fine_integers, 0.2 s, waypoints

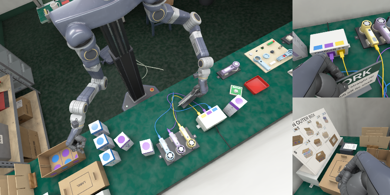R 419 -524 306, 71 -3 -71, -6 -100 -1, 0, tips 21 44 80, 17 46 124, 7 44 74, -10 40 66, -22 39 60. L 467 221 130, -25 -45 -86, -96 -2 29, 0, tips 15 -36 124, 20 -50 125, 4 -50 125, -12 -49 122, -27 -48 109. Base. Camera 739 -220 1111, -42 16 -90, 56 82 -12
41899,-52423,30605,28889,-877,11973,0,2057,4355,8041,1744,4635,12403,658,4378,7391,-986,4044,6588,-2212,3897,5986,46679,22117,13028,19294,-17530,1699,0,1498,-3636,12411,1968,-5013,12550,437,-5024,12504,-1233,-4883,12167,-2740,-4806,10865,0,0,0

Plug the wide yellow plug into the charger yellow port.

41903,-52407,30614,28896,-877,11964,0,2053,4368,8030,1673,4827,12505,659,4376,7385,-1001,3979,6658,-2252,3917,5997,46685,22141,13057,19296,-17537,1699,0,1711,-5727,11609,1944,-3719,12057,466,-4697,12287,-1191,-4668,12072,-2703,-4857,10947,-1,1,0
